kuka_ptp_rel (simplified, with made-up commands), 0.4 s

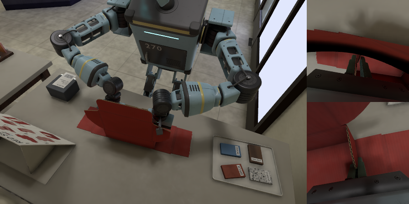R joints 110 33 -107 110 -125 69 -98, 513 -124 18, 37 3 -93, 8 -100 0, 3. L joints 113 29 -96 97 -95 82 -109, 506 112 72, 0 -1 -100, 4 -100 1, 14. Torso joints 399. Base. Camera 937 205 778, -63 -18 -76, -32 95 4

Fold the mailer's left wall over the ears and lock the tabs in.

R: PTP_REL {A1 0.11, A2 0.08, A3 0.05, A4 0.12, A5 0.04, A6 0.06, A7 -0.01}
R: GRIP(4.3)
L: PTP_REL {A1 3.03, A2 10.80, A3 -0.14, A4 7.14, A5 1.68, A6 1.23, A7 -5.21}
L: GRIP(0.1)
